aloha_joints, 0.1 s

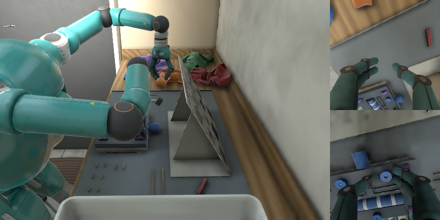R joints 105 32 -68 103 85 -96 -168, 419 36 62, 1 -1 -100, -17 -99 1, 32, tips 0 -25 145, 12 24 147, -12 24 147. L joints 108 91 -78 102 -77 87 9, 497 360 134, 0 -1 -100, 89 -45 1, 30, tips 0 24 145, 12 -23 146, -12 -22 146. Torso joints 399. Base. Camera 490 -807 606, 2 87 -49, 100 -2 0
[1.888, 1.585, -1.365, 1.773, -1.344, 1.523, 0.149, 0.23, 0.000, 0.024, 0.145, 0.012, -0.023, 0.146, -0.012, -0.022, 0.146, 1.836, 0.555, -1.188, 1.796, 1.483, -1.674, -2.924, 0.25, 0.000, -0.025, 0.145, 0.012, 0.024, 0.147, -0.012, 0.024, 0.147, 0.399, 0.000, 0.000, 0.000]

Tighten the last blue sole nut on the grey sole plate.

[1.888, 1.585, -1.365, 1.773, -1.344, 1.523, 0.148, 0.24, 0.000, 0.023, 0.145, 0.012, -0.023, 0.146, -0.012, -0.022, 0.146, 1.837, 0.554, -1.188, 1.795, 1.484, -1.675, -2.921, 0.20, 0.000, -0.020, 0.145, 0.012, 0.019, 0.147, -0.012, 0.019, 0.147, 0.399, 0.000, 0.000, 0.000]
